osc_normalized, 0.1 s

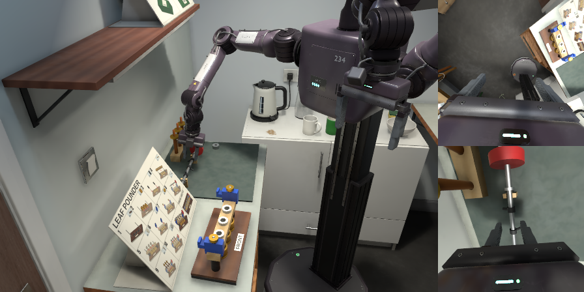R 355 -518 86, 10 -10 -99, -66 74 -14, 40. L 431 298 575, 0 0 -100, 0 -100 0, 110. Base. Camera 1044 599 930, -52 -68 -52, -78 63 -4

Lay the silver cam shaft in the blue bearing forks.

[0.001, -0.002, -0.054, -0.017, -0.003, 0.013, 0.38, 0.000, 0.000, 0.000, 0.000, 0.000, 0.000, -1.00, 0.000, 0.000, 0.000]
